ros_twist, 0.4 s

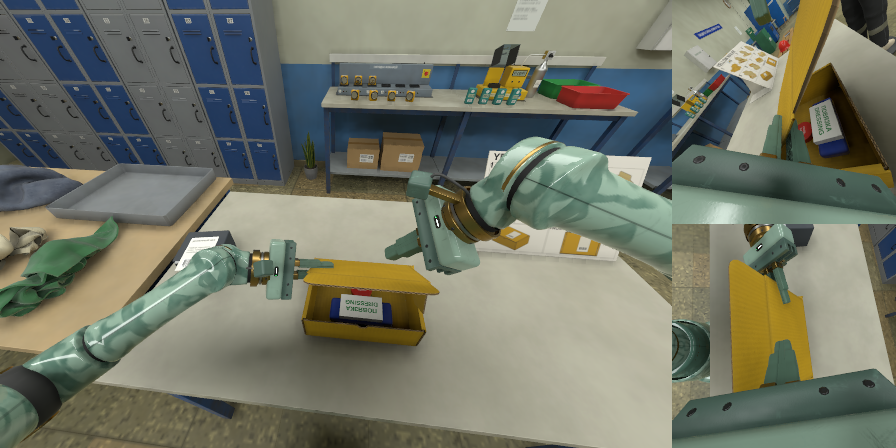R 427 -68 1030, 22 53 -82, 95 9 30, 0. L 456 53 928, 27 -92 -28, -66 4 -75, 8. Base. Head 5 43. Camera 172 7 1324, 73 7 -68, 9 -100 0

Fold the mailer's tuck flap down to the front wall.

right_twist: {linear: {x: -0.034, y: 0.201, z: -0.001}, angular: {x: -0.75, y: 0.62, z: -0.34}}
right_gripper: {position: 0.000}
left_twist: {linear: {x: 0.000, y: 0.000, z: 0.000}, angular: {x: 0.00, y: 0.00, z: 0.00}}
left_gripper: {position: 0.005}
cmd_vel: {linear: {x: 0.000, y: 0.000}, angular: {z: 0.000}}
head: {pan: 0.00, tilt: 0.00}
